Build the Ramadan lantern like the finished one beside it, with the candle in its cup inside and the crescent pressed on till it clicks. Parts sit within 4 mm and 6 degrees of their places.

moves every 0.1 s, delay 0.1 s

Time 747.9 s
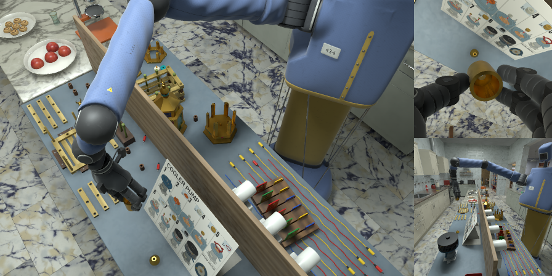C557 R437742358519598492590479461031t500473676i515526678m485525678e460651467

B487517451
R503496503 B485521442
B483524434
B482526429
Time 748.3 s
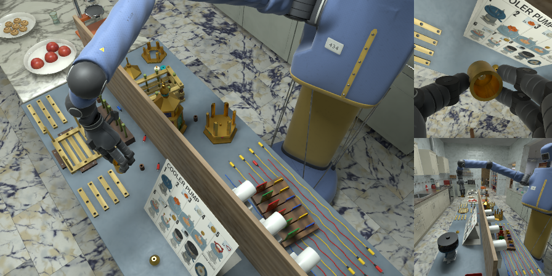C557 R425741394517598489582479447031t500473676i515526678m485525678e463650496

B481527425
B481527424
B481526426
B482525430
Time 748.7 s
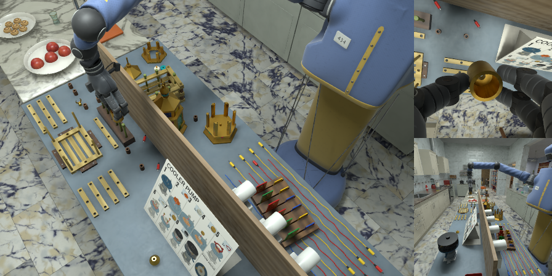C557 R416742447515598485568479430031t500473676i515526678m485525678e476651537

B483522436
B486519445
B488516456
B491512468
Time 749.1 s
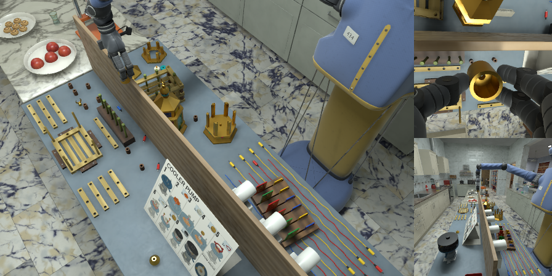C557 R419742494511598482553479418031t500473676i515526678m485525678e498651574

B495507480
hold
hold
hold
